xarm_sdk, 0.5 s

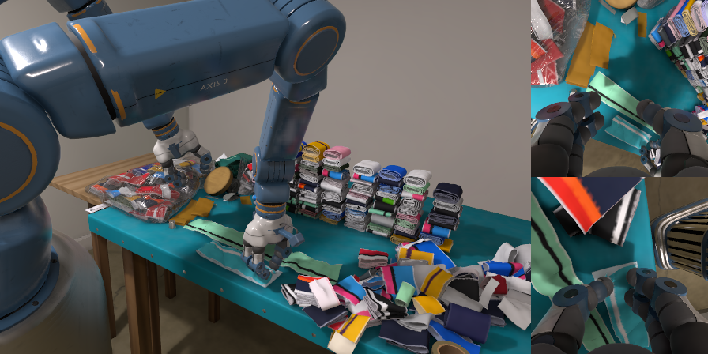R 500 -210 797, 1 0 -100, -92 40 -1, 13, tips 0 -19 116, 15 17 118, -15 17 118. L 593 66 916, 41 -22 -88, 53 -73 43, 40, tips 0 32 116, 15 -31 117, -15 -30 118. Camera -112 -516 1231, 83 44 -33, 48 -88 5
right.set_servo_cartesian([499.7, -210.0, 797.0, -179.6, 0.2, -113.6])
right.set_gripper_position(99)
right.move_thumb(0.0, -18.8, 116.2)
right.move_index(15.2, 17.1, 117.5)
right.move_middle(-15.2, 17.2, 117.5)
left.set_servo_cartesian([593.0, 65.8, 916.4, 153.9, -10.2, 41.3])
left.set_gripper_position(295)
left.move_thumb(0.0, 31.9, 116.1)
left.move_index(15.3, -30.6, 117.4)
left.move_middle(-15.2, -30.4, 117.5)

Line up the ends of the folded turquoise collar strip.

right.set_servo_cartesian([498.0, -210.2, 784.9, -175.3, 0.1, -115.1])
right.set_gripper_position(93)
right.move_thumb(0.0, -18.0, 115.7)
right.move_index(15.2, 16.9, 116.7)
right.move_middle(-15.2, 16.2, 116.8)
left.set_servo_cartesian([592.9, 65.7, 916.4, 153.9, -10.2, 41.3])
left.set_gripper_position(299)
left.move_thumb(0.0, 32.4, 116.0)
left.move_index(15.3, -30.7, 117.3)
left.move_middle(-15.3, -30.3, 117.6)
